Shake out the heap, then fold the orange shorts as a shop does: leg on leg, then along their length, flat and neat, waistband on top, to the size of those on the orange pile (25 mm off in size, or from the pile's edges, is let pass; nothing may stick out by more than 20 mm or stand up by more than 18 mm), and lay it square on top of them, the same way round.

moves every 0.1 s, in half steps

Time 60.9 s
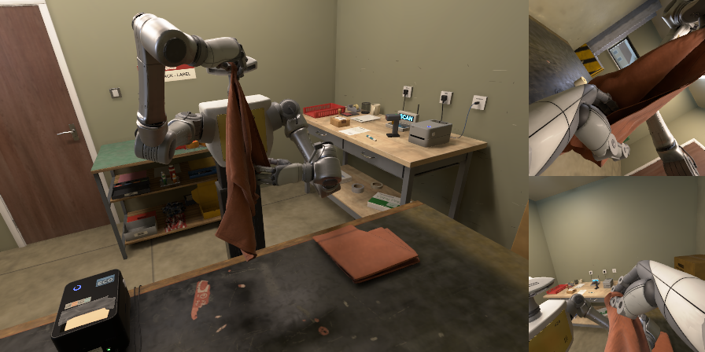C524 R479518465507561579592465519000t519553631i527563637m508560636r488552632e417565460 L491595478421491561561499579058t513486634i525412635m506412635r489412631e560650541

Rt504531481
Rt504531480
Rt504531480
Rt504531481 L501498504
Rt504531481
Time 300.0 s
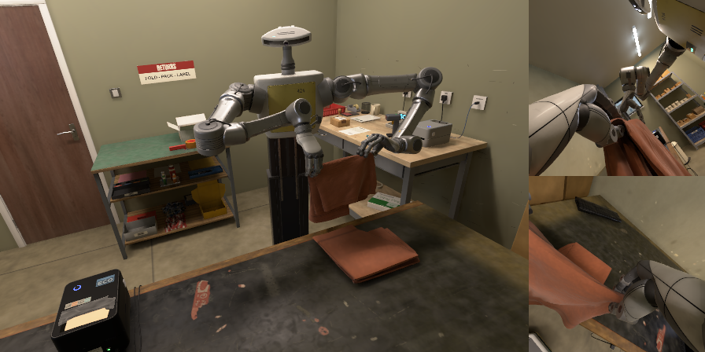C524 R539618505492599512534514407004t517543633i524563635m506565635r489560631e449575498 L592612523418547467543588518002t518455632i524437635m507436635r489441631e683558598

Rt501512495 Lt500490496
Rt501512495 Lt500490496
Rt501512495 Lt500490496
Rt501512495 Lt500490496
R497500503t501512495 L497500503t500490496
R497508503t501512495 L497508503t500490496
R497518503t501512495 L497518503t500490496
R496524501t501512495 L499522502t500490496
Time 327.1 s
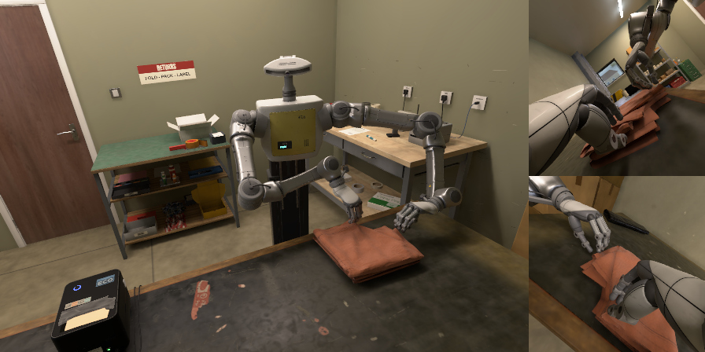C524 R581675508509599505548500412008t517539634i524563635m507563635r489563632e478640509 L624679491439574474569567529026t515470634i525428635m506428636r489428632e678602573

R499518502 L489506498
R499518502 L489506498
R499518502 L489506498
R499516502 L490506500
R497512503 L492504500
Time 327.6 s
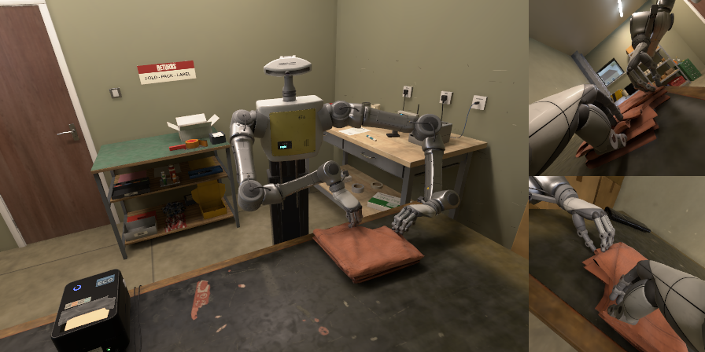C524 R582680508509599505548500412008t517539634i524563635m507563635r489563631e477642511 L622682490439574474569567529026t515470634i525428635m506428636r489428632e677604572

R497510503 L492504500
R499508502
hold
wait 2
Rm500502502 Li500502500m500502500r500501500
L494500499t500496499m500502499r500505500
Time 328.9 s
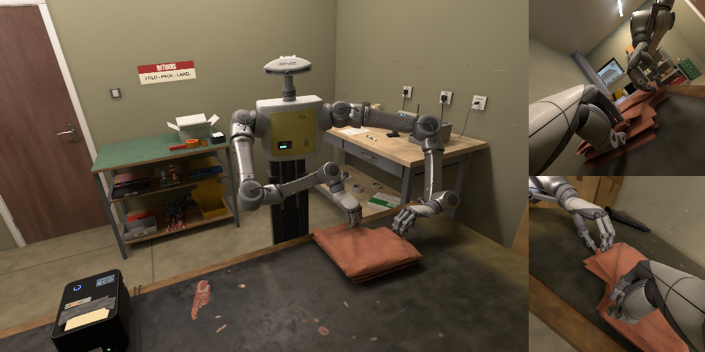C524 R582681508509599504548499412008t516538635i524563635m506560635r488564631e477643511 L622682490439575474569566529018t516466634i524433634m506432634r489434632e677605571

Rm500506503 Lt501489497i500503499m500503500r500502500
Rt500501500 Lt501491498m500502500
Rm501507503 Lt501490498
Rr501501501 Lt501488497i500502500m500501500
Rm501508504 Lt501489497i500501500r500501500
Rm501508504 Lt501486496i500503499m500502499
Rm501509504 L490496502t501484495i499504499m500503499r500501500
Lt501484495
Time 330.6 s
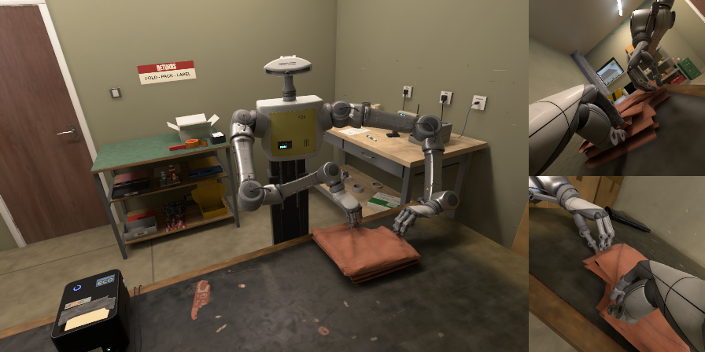C524 R582681508509599504548499412008t517539634i524563635m507563635r488563631e477643511 L622682489439575474569566529007t516463634i524442633m506438634r489439632e677605571

Lt501487496i500501500m500502500
L490496502t500493498i501497501m500501500
Rm500509505 Lt500494499
Rt500499500 Lt500493498r500501500
Lt501493498
Rm501509504 Lt501492498
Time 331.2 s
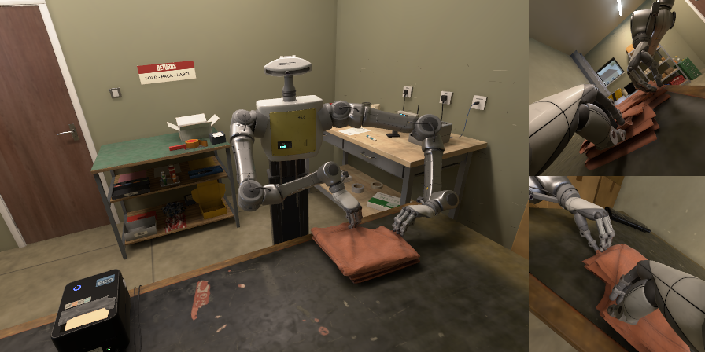C524 R582681508510599504548499412008t517538634i524563635m507563636r489564631e477643511 L621682490439575474569566529007t516463634i525440634m506439634r489442632e677604571

Rr499500500 Lt501492498
Lt501492498
Lt501492498
Rr500499500 Lt501492498
Lt501492498
Lt501492498
Lt501492498
Rm500509503 Lt501492498
Lt501492498
Lt501492498
Rr500501500 Lt501492498
Lt501492498
Lt501492498
Lt501492498
Rm501509504r501501500 Lt501492498i500501500r500501500
Lt501492498
Lt501492498m500501500
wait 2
Rr499500501 Lt501492498
Lt501492498m500501500
Rt500501500 Lt501492498
Lt501492498
Lt501491498r500501500
Lt501491498
Rm500509504 Lt501491498i500501501
Lt501491497i500501500
Lt501491497i499502500m500502500r500501500
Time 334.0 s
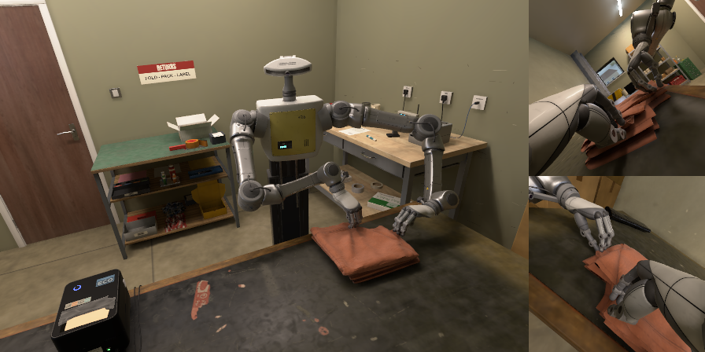C524 R582681508510599504548499412008t517539634i524563635m506563635r488563632e477643511 L622682490439575474569566529005t516462635i524442634m506440635r489444632e677604571

hold
Rr500500499 Lt501491498i500501500
Rt500499500 Lt501491498
Lt501490498
Rm501509504 Lt501490497i500501500m500502499r500501500
Lt501490497
Lt501490497
Rr500500501 Lt501490497
Lt501490497
Lt501490497
L490498502t501490497
L489498505t501490497
Rt500501500 L487500507t501490497i500501500
Rr501500500 L488500509t501490497
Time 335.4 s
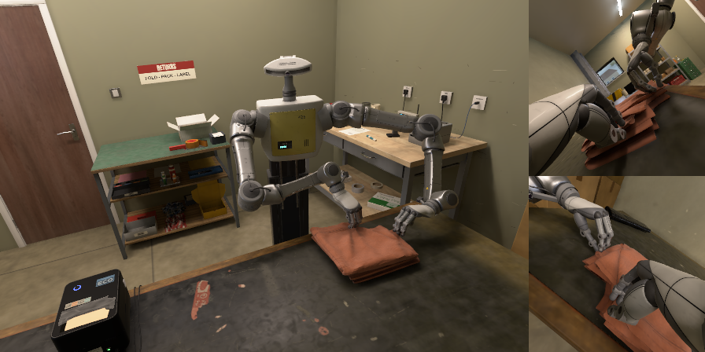C524 R582681508509599504548499412009t516538634i524563635m507563635r488563632e477643511 L621682490439575474569566529004t516462635i524443634m506441635r489445632e677604572

L486500511t501489497
L486500511t501489497
Rr500501500 L486500511t501489497
L486500511t501489497
L484502512t501489497
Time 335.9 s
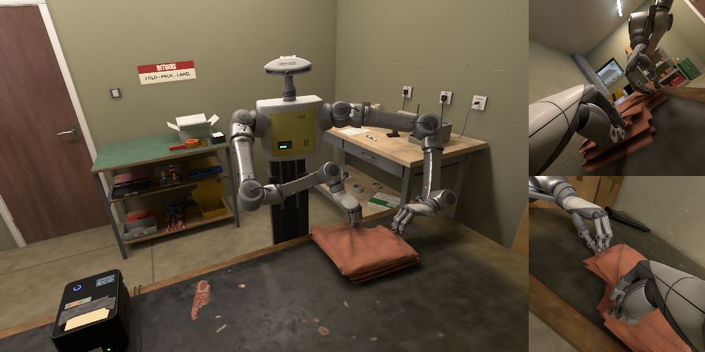C524 R582681508510599504548499412008t517539634i524563635m507563635r489563631e477643511 L621682492439575473569566529004t516463635i524444634m506442634r489445632e678604573

Rr499500500 L484502512t501488497
L484502512t501488497m500502500r500501500
L484502512t501488497
Rm500508504 L484500510t501488497i500501500
L486500509t501489497
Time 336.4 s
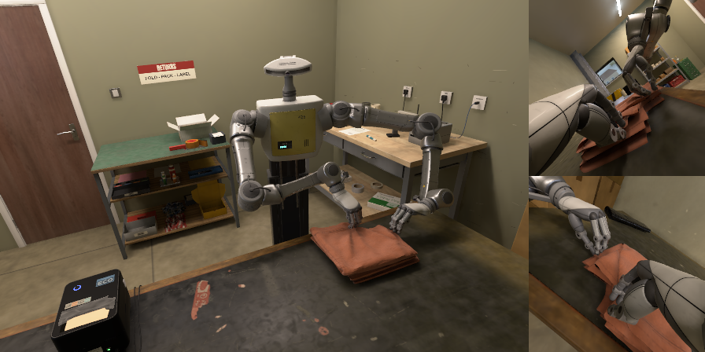C524 R582681508510599504548499412008t517539634i524563635m506563636r488563631e477643511 L619682494440575474569566529002t516462635i524444634m507442635r489446632e678603574

L488500509t501489497r500501500
L487500507t501488497m500502500
Lt501489497i500501500
Rm501509503 L489500505t501488497
Lm500501499r500501500
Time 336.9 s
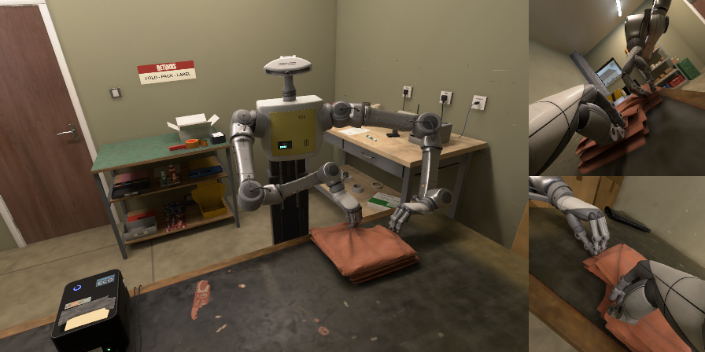C524 R582681508509599504548499412008t517539634i524563635m506563636r488563631e477643511 L619682495439575474569566529000t517460635i524445635m507444635r489447632e678603575

Rt500499500 Li500501499m500501499
Lt501488497m500501500
Lt501489497
Rm501508503r501500500
R497496503 L493498504t501489497r500501500
R497488503 L497496505t501489497
R497482503m500506503e504488491 L501494506t501492497i500499501m500499500r500498500
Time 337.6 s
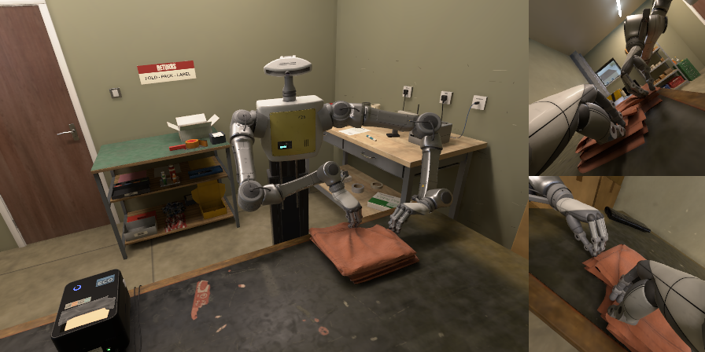C524 R581680508510599505548500412012t516538634i524563635m507569638r489563631e477643511 L619682496439575474569566529000t517456635i525445634m507445635r489449632e678603575

R499478502m500502501 L508492506t500498499i500497501m500497500r500494500
R498474500t500501500m499497499 L510494508t499505500i500494501m500493500r500488501
R499474502m499494497r499500500 L512494507t499503500i500497500m500497500r500494500
R497474503m500494497 L512494507t499505500i500495500m500495500r500494499
R497476503t500499500m500496498 L512492507i500498500m500498500r500498499
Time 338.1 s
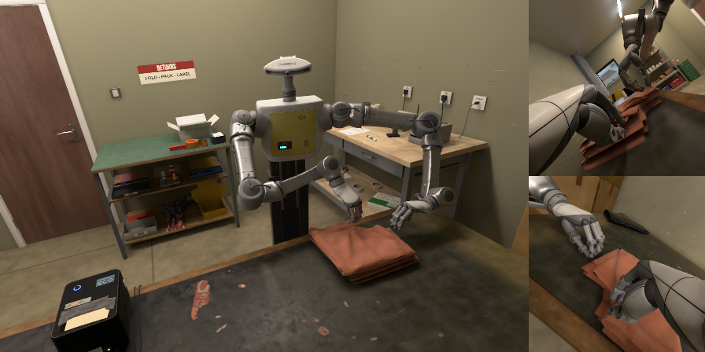C524 R581674508510599505548500412009t517539634i524563635m507564636r488563631e478640509 L622681497439575474569567529005t517460634i525439635m507439635r489438631e679602577

R494478499500498500500t500499500 L512490507t499505500i500495500m500495500r500495500
R491480498500494498500t500499500i500501501m499500500r500501500 L512490507t500503500i500498500m500498500r500498500
R482482494498492499500t500499500m500501500 L512490509t499504500i500496500m500496500r500496500
R471484490498490499500t500498500i500502500r500502500 L511490510501498498500r500498500
R457484483498488499500e448482487 L509488510501496496500t499503500i500497500m500497500r500497500
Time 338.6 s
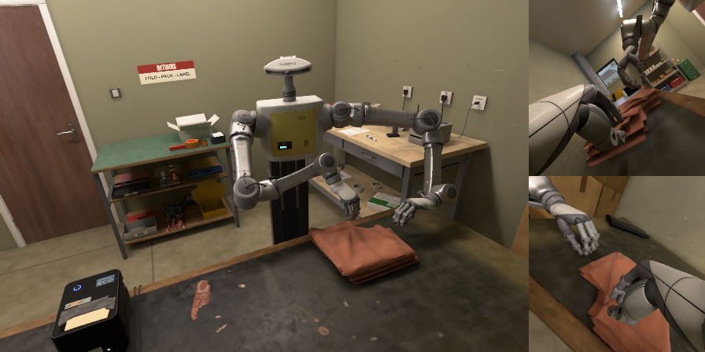C524 R578670507510599504552498415011t516537634i524564636m506564635r488565631e474637507 L626679499439575474569566529015t516465634i525434635m507434635r489433631e680600579

R444484478497488497500m500501500r500502500e432478489 L505486513503496493500m500498501r500498500
R432484473497490497500t500499500 L504486516503496493500t500502500i500498501m500497501r500497500
R423486471498490499500t500499500i500501500m500502500 L504486518503496495500t500502500i500498500
R416490466498488499500t500499500 L503486520503496495500t500502500i500498500m500498500r500498500
R411490461498488499500t500498500i500502500m500502500r500501500e395470508 L503486522503496495500
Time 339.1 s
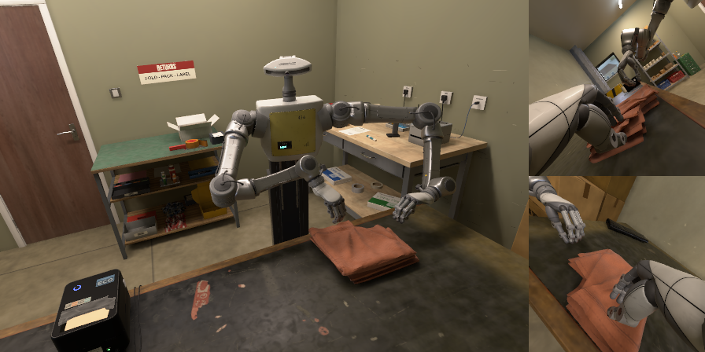C524 R559666498512599503562495422015t516535634i524566635m506566635r488566631e452632507 L628676503444579473571562534022t515468634i525431635m507430636r489430631e681594584

R405490461498490499500e391466515 L501486522503496493500t500502500i500498500m500498500r500498500
R405492461498492499500m500501500r500502500e392464521 L499486521501496496500t500502500i500498500
R407494460498492499500 L497486521501496496500t500502500i500498500m500498500r500498500
R408496460498492499500t500499500i500501500m500501500 L499488521501496496500t500502500i500498500
R411496463500492498500 L499488521501496496500m500499500r500498500
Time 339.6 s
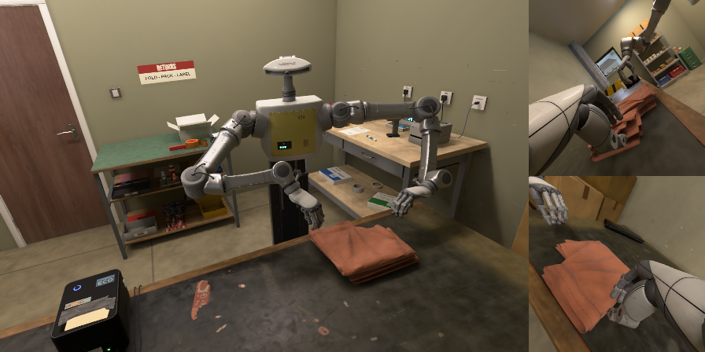C524 R538665489513599502567492426018t516534634i524567635m506568635r488568631e425624513 L628674507449581473572558537027t515471634i525428635m507428636r489427631e682588589

R416496466500494498500m500501500r500501500 L496490519501498498500t500502500i500498500m500498500
R425498470498494499500 L496490517503498497500i500499500
R438498473 L497492513m500499500
R463498484500498500500
R485498495 L499498504500500498500
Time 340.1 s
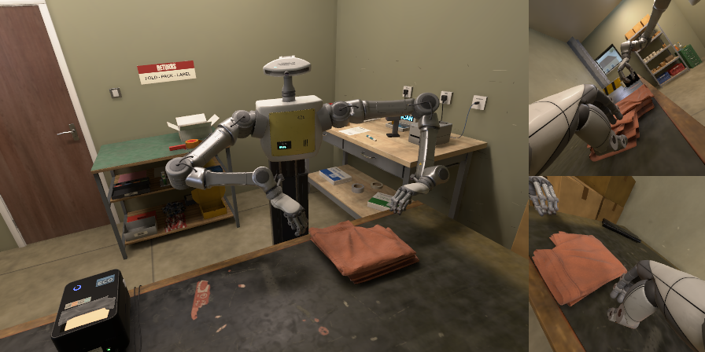C524 R521664481514599502570491430019t516533634i524568635m506568635r488569631e410616520 L628672510451583473573556539030t515472634i525426635m507426636r489426631e683585593

hold
hold
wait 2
L498498500
hold
L498498500
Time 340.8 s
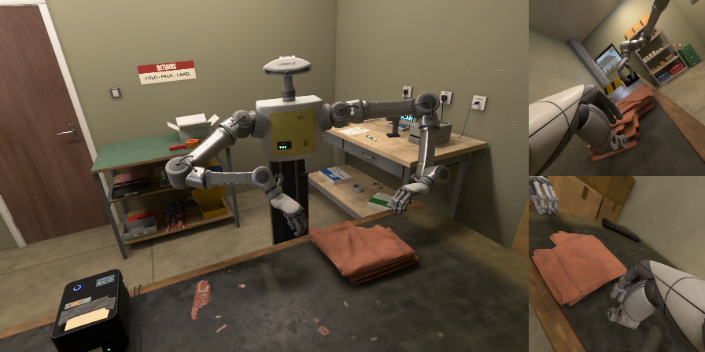C524 R521664481514599502570491429019t516533634i524568635m506568635r488569631e409616520 L628672510451583473573556539030t515472634i525426635m507426636r489426631e683585593

hold
hold
R503500505498502500500t500498500i500502500m500502500r500502500
R506500509496506499500r500501500
R509500512496508499500t499495500i500505500m500505500r500504500e510516498
R509500512494510499500t500499500i500502500m500501500r500501500
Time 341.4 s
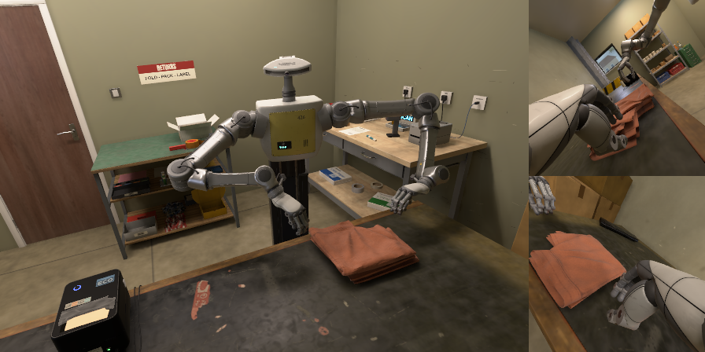C524 R522665482514599499568490427024t515531634i524571635m507571635r488571631e411618520 L628672510451583473573556539030t515472634i525426635m507426636r489426631e683585593

R511498514494512499500t499496500i500504500m500504500r500504500
R511500514494512499500t500499500i500501500m500501500r500501500
R511500514494514499500t499495500i500504500m500504500r500505500
R512500516491514498500t500499500i500501500m500501500r501501500
R514500515491514498500t499496500i500504500m500504500r501504500
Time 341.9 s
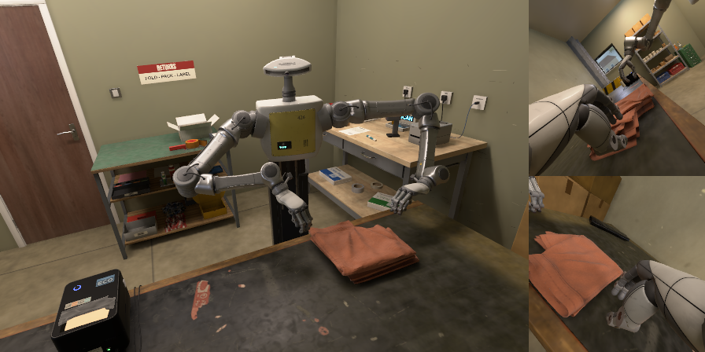C524 R526665485515598491558484420033t515526634i525575635m507575635r489576631e415626520 L628672510451583473573556539030t515472634i525426635m507426636r489426631e683585593

R514502517492516500500t500499500i500501500m500501500r500501500
R514502517492516500500t499496500i500504500m500504500r500504500
R514500515491516498500t500499500i500501500m500501500r500501500
R514502515491518498500t499496500i500504500m500504500r500504500
R514502515489518498500t500499500i500501500m500501500r500501500
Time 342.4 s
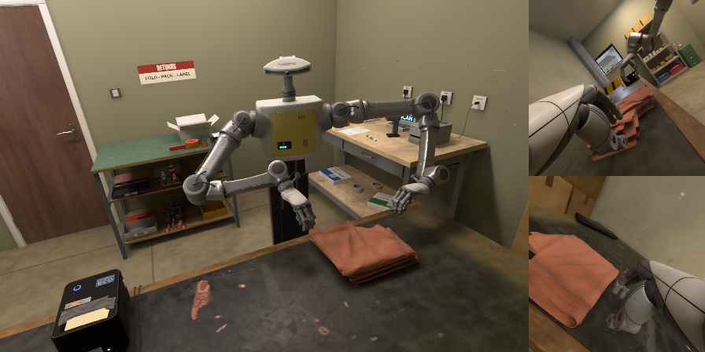C524 R530665488514597481545477414041t514522634i525580635m507580635r489580632e423636521 L628672510451583473573556539030t515472634i525426635m507426636r489426631e683585593

R514502515489518498500t499496500i500504500m500504500r500504500
R514504515489520498500t500499500i500501500m500501500r500501500
R513506513490520500500t499496500i500504500m500504500r500504500e547532497
R513504511490520500500t500499500i500501500m500501500r500501500
R513504511489518498500t499496500i500504500m500504500r500504500
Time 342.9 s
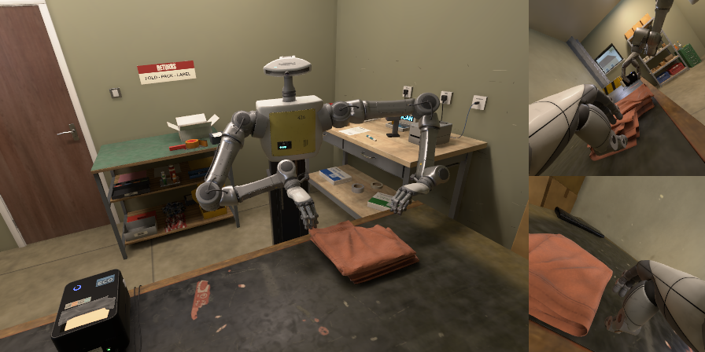C524 R534666491511595470529469410048t513519634i525583635m507583635r489584632e434645521 L628672510451583473573556539030t515472634i525426635m507426636r489426631e683585593

R513506511491518498500t500499500i500501500m500501500r500501500
R512508509494514499500t499496500i500504500m500504500r500504500
R510510508494510499500t500499500i500501500m500501500r500501500
R510514506t499496500i500504500m500503500r500504500
R508518506498502500500t500499500i500501500m500501500r500501500
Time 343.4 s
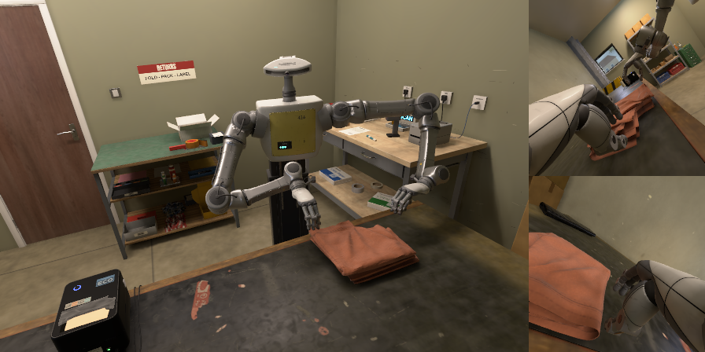C524 R537669492508593465521464409056t513515634i525587635m507587635r489588632e442652523 L628672510451583473573556539030t515472634i525426635m507426636r489426631e683585593

R507522504t499496500i500504500m500504500r500504500
R507524504t500499500i500501500m500501500r500501500e507504503
R505522503t499496500i500504500m500504500r500504500
R503518503t499493499i500506500m500506500r500506500
R501516504t498490499i500509500m500509500r500509500
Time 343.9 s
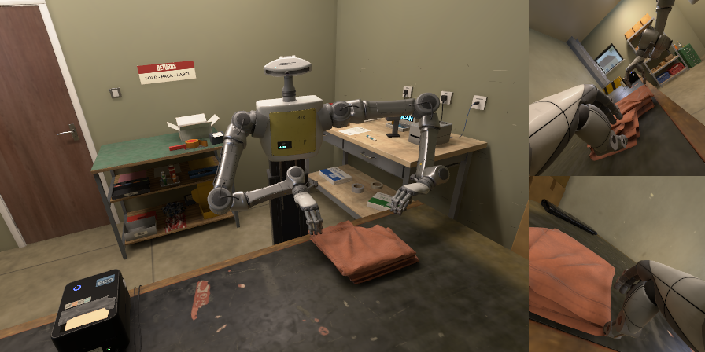C524 R539675493508593465521464409069t512509634i525594635m507594635r489594632e443653524 L628672510451583473573556539030t515472634i525426635m507426636r489426631e683585593

R500514502t498489500i500510500m500510500r500510500
R500512502t498489500i500511500m500511500r500511500
R500510500t498490500i500511500m500511500r500511500
R500508500t499490499m500511500r500510500
R500508500t499494499i500506499
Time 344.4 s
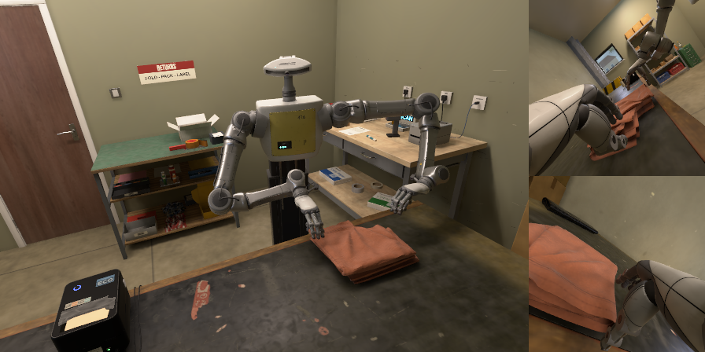C524 R540678493508593465521464409103t509491633i525610635m507611636r489611632e443655525 L628672510451583473573556539030t515472634i525426635m507426636r489426631e683585593

R500506500
R498506500
hold
hold
hold
R500498500
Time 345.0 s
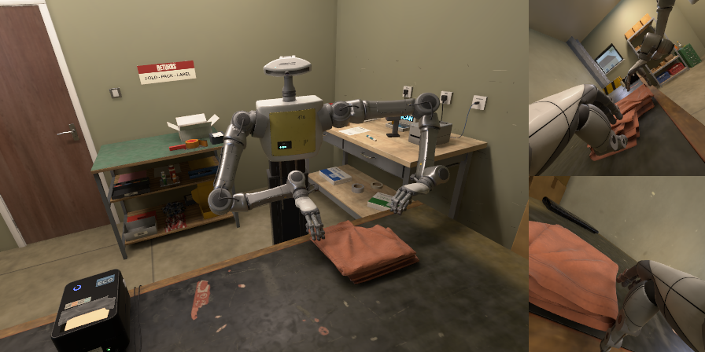C524 R540679492508593465521464409104t509490633i525613635m507613636r489613632e443655526 L628672510451583473573556539030t515472634i525426635m507426636r489426631e683585593

R500498498
R501498498
R501498496
R501498496
R501498494
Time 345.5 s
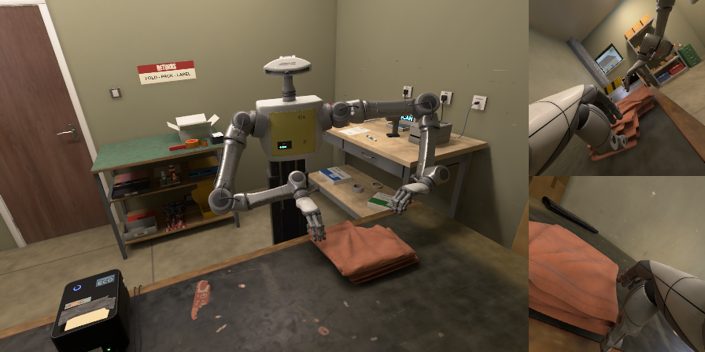C524 R541679491508593465521464409104t509490633i525613635m507613636r489613632e444655525 L628672510451583473573556539030t515472634i525426635m507426636r489426631e683585593

R503498493
R504498493
R504498493e506492488
R503496493
R503496493
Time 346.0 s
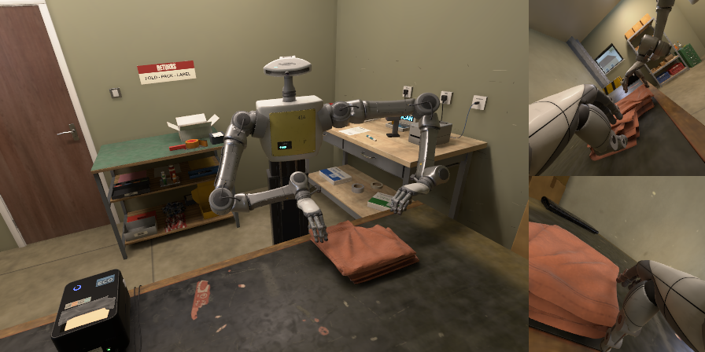C524 R542679489508593465521464409104t509490633i525613635m507613636r489613632e445654524 L628672510451583473573556539030t515472634i525426635m507426636r489426631e683585593

R503498493
R503498495
R501498496
hold
hold
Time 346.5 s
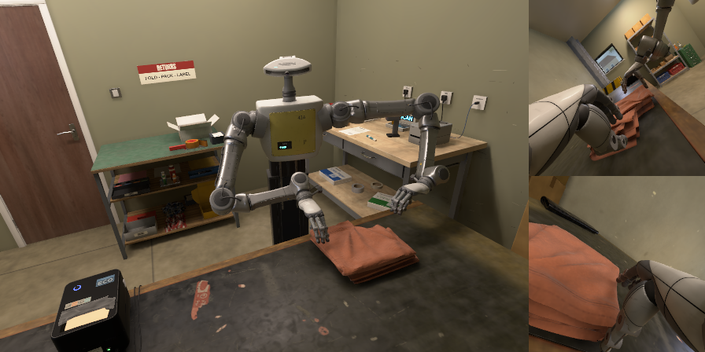C524 R543679487508593465521464409104t509490633i525613635m507613636r489613632e446654523 L628672510451583473573556539030t515472634i525426635m507426636r489426631e683585593

hold
L501498485499500502500
L505500468
L510502453497502505500e494524458
L508502447497502505500
L507502441496502507500
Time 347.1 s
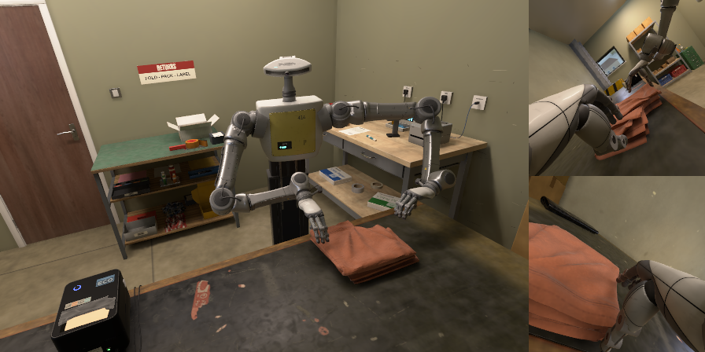C524 R543679487508593465521464409104t509490633i525613635m507613636r489613632e446654523 L629673503449581472572558538030t515472634i525426635m507426636r489426631e682589586

L507504441496502507500
L506504439496504507500
L504504439495504505500
L501506444496502507500
L498506447496502507500
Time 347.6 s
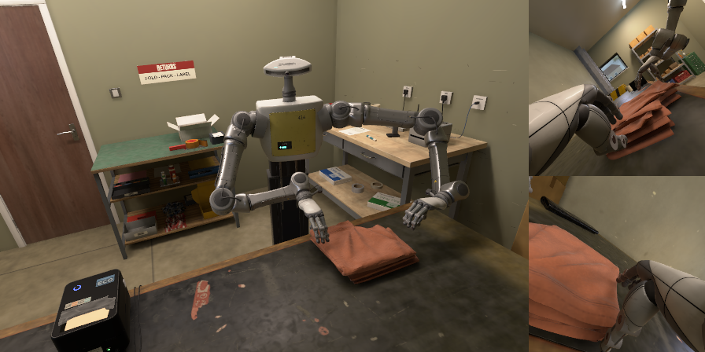C524 R543679487508593465521464409104t509490633i525613635m507613636r489613632e446654523 L631674487443577472569564534030t515472634i525426635m507426636r489426631e678599573

L495506452
L492506457499500502500
Rt500501500 L489506463
L488506468
L487506472
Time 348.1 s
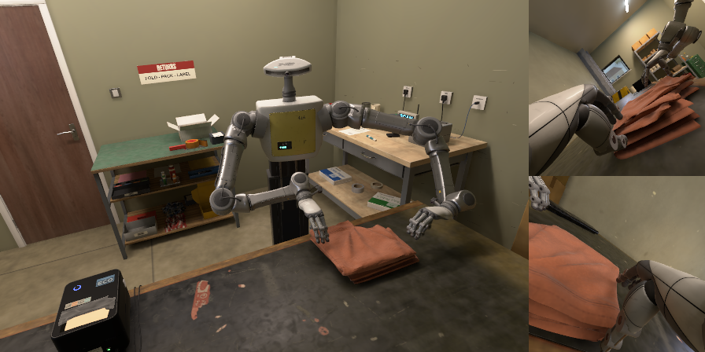C524 R543679487508593465521464409104t509490633i525613635m507613636r489613632e446654523 L630676475439574471567567532030t515472634i525426635m507426636r489426631e674606564

L486506476e483508473
L486504483
L487502487
Rt500501500
Rt500502500 L496498499
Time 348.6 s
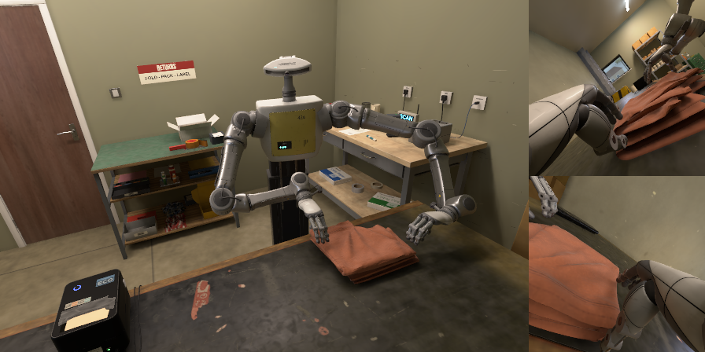C524 R543679487508593465521464409104t509490633i525613635m507613636r489613632e446654523 L627678470440574471567567532030t515472634i525426635m507426636r489426631e671608560

hold
Rt500503500
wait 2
L494498499
L487498497
L481498496
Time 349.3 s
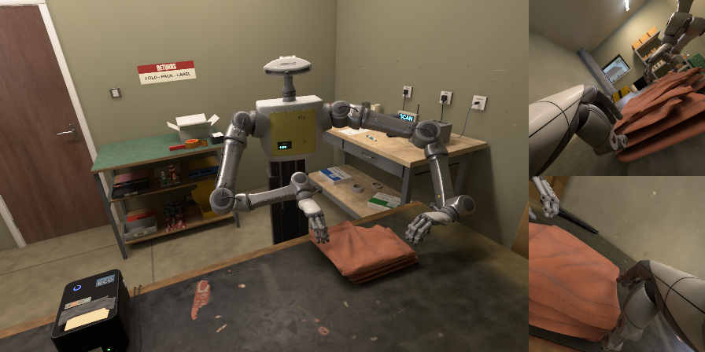C524 R543679487508593465521464409104t509493633i525613635m507613636r489613632e446654523 L626678469440574471567567532030t515472634i525426635m507426636r489426631e671608559

L478500495
L478500493
L476498493
L476498493
L478498495
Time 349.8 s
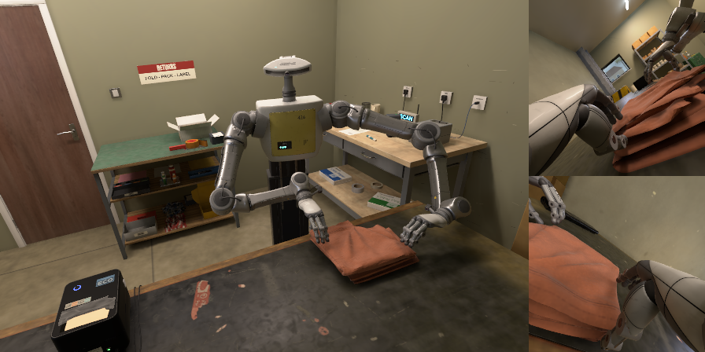C524 R543679487508593465521464409104t509493633i525613635m507613636r489613632e446653523 L620679467440574471567567532030t515472634i525426635m507426636r489426631e670609558

L478498495
L478498495
L478498495
L483498496
L485498497
